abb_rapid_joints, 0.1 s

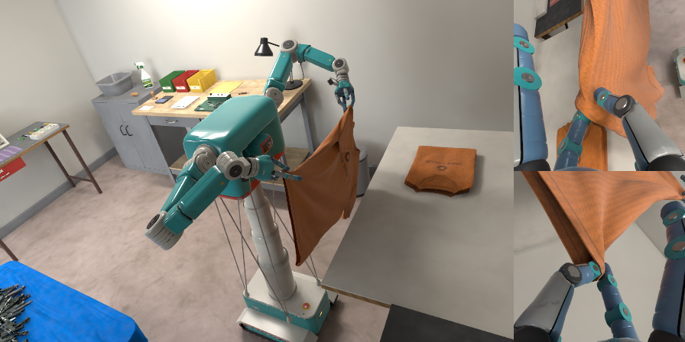R joints 30 82 1 130 115 -60 -9, 369 -227 1317, 37 75 -56, 24 50 83, 0, tips 0 -2 123, 75 0 122, 0 4 127, -75 0 122. L joints 46 118 -55 119 -15 48 -165, 367 361 1243, 33 -73 -59, -89 -46 8, 0, tips 0 2 124, 83 0 119, 0 -11 126, -83 0 119. Torso joints 593. Base. Camera 952 -1074 2000, -54 65 -54, 84 50 -23
T_ROB_R: MoveAbsJ [30.4,82.3,1.3,130.4,115.1,-59.9,-8.8], vmax, fine, tool0;
T_ROB_R: g_MoveTo 0.0;
T_ROB_R: Set_thumb [0.0,-1.9,123.0];
T_ROB_R: Set_index [75.1,0.0,121.8];
T_ROB_R: Set_middle [0.0,4.3,127.1];
T_ROB_R: Set_ring [-75.2,0.0,121.8];
T_ROB_L: MoveAbsJ [45.6,118.3,-55.2,118.7,-14.6,48.3,-164.6], vmax, fine, tool0;
T_ROB_L: g_MoveTo 0.0;
T_ROB_L: Set_thumb [0.0,1.9,124.5];
T_ROB_L: Set_index [82.7,0.0,119.1];
T_ROB_L: Set_middle [0.0,-10.8,125.6];
T_ROB_L: Set_ring [-82.9,0.0,118.9];
Set_torso [593.2];
Set_base [0.0,0.0,0.0];

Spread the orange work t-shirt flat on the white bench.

T_ROB_R: MoveAbsJ [23.3,81.0,0.2,133.8,108.7,-56.3,-9.7], vmax, fine, tool0;
T_ROB_R: Set_thumb [0.0,27.8,96.3];
T_ROB_R: Set_index [75.8,0.0,122.0];
T_ROB_R: Set_middle [0.0,-44.8,79.1];
T_ROB_R: Set_ring [-75.6,0.0,121.4];
T_ROB_L: MoveAbsJ [42.7,115.6,-59.2,119.8,-15.4,42.9,-169.7], vmax, fine, tool0;
T_ROB_L: Set_thumb [0.0,-30.5,95.4];
T_ROB_L: Set_index [84.9,0.0,117.3];
T_ROB_L: Set_middle [0.0,33.1,81.5];
T_ROB_L: Set_ring [-84.4,0.0,117.2];
Set_torso [594.2];
Set_base [-0.2,0.0,0.0];
